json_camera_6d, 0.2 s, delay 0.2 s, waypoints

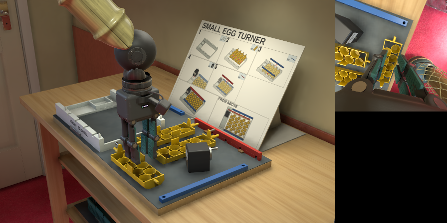R -61 88 993, 2 92 40, -83 24 -51, 30. Camera 573, -2 -92 -40
{"arm": {"position": [-0.061, 0.088, 0.993], "rotation": [0.563, 0.317, -0.763, -0.826, 0.240, -0.510], "gripper": 0.030}}

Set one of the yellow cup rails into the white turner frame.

{"arm": {"position": [-0.062, 0.068, 1.037], "rotation": [0.549, 0.320, -0.772, -0.835, 0.234, -0.497], "gripper": 0.030}}
